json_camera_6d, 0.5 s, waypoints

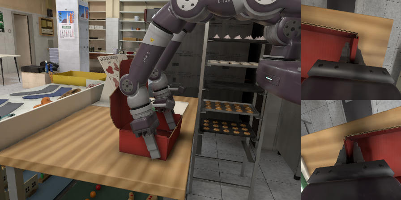R 92 99 900, 34 93 15, -30 26 -92, 19. L 19 163 692, 32 94 11, -30 21 -93, 13. Base. Camera 347, 4 -97 -25
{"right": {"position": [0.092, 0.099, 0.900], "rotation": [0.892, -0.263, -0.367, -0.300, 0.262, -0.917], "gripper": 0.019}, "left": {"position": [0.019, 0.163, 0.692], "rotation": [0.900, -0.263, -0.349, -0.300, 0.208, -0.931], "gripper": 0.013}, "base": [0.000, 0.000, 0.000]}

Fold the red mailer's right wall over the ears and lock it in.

{"right": {"position": [0.092, 0.102, 0.903], "rotation": [0.891, -0.265, -0.368, -0.298, 0.270, -0.916], "gripper": 0.000}, "left": {"position": [0.023, 0.171, 0.692], "rotation": [0.879, -0.316, -0.356, -0.311, 0.185, -0.932], "gripper": 0.004}, "base": [0.000, 0.000, 0.000]}
